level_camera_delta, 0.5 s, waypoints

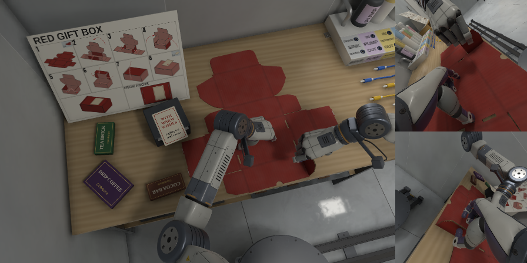R 330 870 257, -10 100 -2, -96 -10 -26, 18, tips 16 23 107, 17 68 108, 6 44 74, -10 40 66, -21 39 60. L 197 907 321, 1 100 1, -96 1 -26, 68, tips 15 11 122, 16 -100 125, 6 -43 74, -10 -40 66, -21 -39 60. Base. Camera 921, 0 93 37, 100 0 0

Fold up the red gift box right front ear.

R510512508502500490490t501507499i501490500m500500500r500500500l501500500 L497518499498500502485t498496501i501509502m500500500r500500500l500500500 B500500500
